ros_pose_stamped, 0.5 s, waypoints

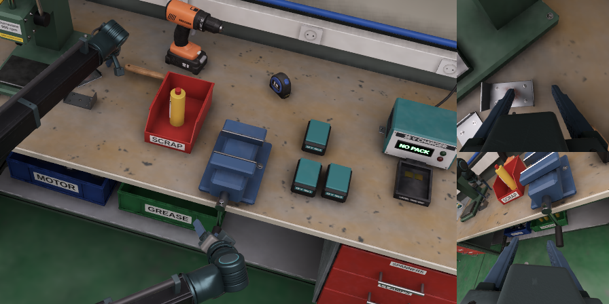R 761 -7 916, 22 79 -58, 57 -58 -58, 52. L 768 723 842, -8 46 -88, 99 17 0, 68. Camera 292 -705 2206, 38 53 -76, 87 -49 9
right_pose: {position: {x: 0.7610, y: -0.0068, z: 0.9157}, orientation: {x: -0.858, y: -0.227, z: -0.231, w: 0.398}}
right_gripper: {position: 0.0516}
left_pose: {position: {x: 0.7682, y: 0.7225, z: 0.8417}, orientation: {x: -0.626, y: -0.742, z: -0.153, w: 0.185}}
left_gripper: {position: 0.0683}

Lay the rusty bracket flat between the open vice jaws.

right_pose: {position: {x: 0.7613, y: -0.0067, z: 0.9153}, orientation: {x: -0.859, y: -0.224, z: -0.229, w: 0.400}}
left_pose: {position: {x: 0.7682, y: 0.7226, z: 0.8417}, orientation: {x: -0.627, y: -0.743, z: -0.149, w: 0.180}}
left_gripper: {position: 0.0283}
